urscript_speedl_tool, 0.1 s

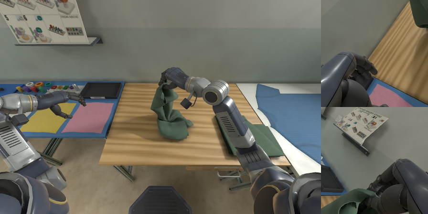R 8 328 426, -50 73 46, -54 -68 50, 0, tips 15 36 126, 22 51 126, 2 52 126, -13 47 122, -28 49 110. L -385 404 334, 15 96 21, -57 26 -78, 60, tips 15 -9 124, 21 -84 125, 4 -84 125, -13 -84 122, -28 -87 109. Base. Head 0 49. Camera 776, 0 75 66, 100 0 0

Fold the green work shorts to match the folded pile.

speedl(in_tool([0.074, -0.020, 0.139, 0.10, -0.06, 0.05]), a=5) # right
rq_move(255) # right
set_thumb([0.000, 0.000, 0.000]) # right
set_index([0.000, 0.000, 0.000]) # right
set_middle([0.000, 0.000, 0.000]) # right
set_ring([0.000, 0.000, 0.000]) # right
set_little([0.000, 0.000, 0.000]) # right
speedl(in_tool([-0.003, 0.002, 0.001, 0.00, 0.00, 0.00]), a=5) # left
rq_move(98) # left
set_thumb([0.000, 0.000, 0.000]) # left
set_index([0.000, 0.000, 0.000]) # left
set_middle([0.000, 0.000, 0.000]) # left
set_ring([0.000, 0.000, 0.000]) # left
set_little([0.000, 0.000, 0.000]) # left
set_base([0.000, 0.000, 0.00])
set_head([0.00, 0.00])
